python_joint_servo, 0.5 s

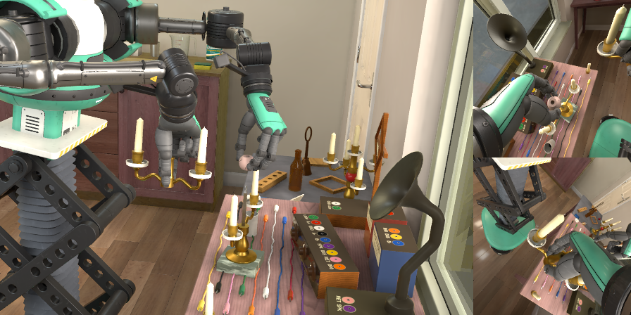R joints 104 84 -97 121 117 -79 -67, 353 -267 316, 1 -15 -99, -20 97 -15, 17, tips 15 29 124, 24 61 126, 7 62 126, -10 43 55, -22 42 51. L joints 97 20 -92 92 83 -58 43, 474 -106 310, -29 -10 -95, -78 60 17, 26, tips 15 -26 124, 23 -66 125, 7 -67 125, -10 -43 56, -22 -42 51. Torso joints 245. Base. Camera 646 -1237 703, -16 93 -32, 98 19 6
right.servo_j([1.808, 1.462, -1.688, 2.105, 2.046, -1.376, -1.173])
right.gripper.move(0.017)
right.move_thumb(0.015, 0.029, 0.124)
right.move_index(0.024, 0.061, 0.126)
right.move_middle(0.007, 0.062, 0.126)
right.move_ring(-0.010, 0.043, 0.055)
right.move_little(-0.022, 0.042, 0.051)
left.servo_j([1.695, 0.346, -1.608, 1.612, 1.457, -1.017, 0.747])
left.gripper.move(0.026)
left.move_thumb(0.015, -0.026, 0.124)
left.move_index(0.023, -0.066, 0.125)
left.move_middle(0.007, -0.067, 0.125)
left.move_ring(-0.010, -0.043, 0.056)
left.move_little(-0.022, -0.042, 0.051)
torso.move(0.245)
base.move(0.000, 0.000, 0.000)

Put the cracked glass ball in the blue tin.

right.servo_j([1.812, 1.459, -1.685, 2.113, 2.044, -1.377, -1.159])
right.gripper.move(0.002)
right.move_thumb(0.016, 0.042, 0.121)
right.move_index(0.023, 0.053, 0.124)
right.move_middle(0.006, 0.055, 0.122)
right.move_ring(-0.010, 0.044, 0.055)
right.move_little(-0.021, 0.042, 0.051)
left.servo_j([1.695, 0.357, -1.606, 1.622, 1.458, -1.015, 0.746])
left.gripper.move(0.011)
left.move_thumb(0.016, -0.035, 0.122)
left.move_index(0.023, -0.061, 0.124)
left.move_middle(0.006, -0.061, 0.124)
base.move(-0.001, 0.010, 0.000)
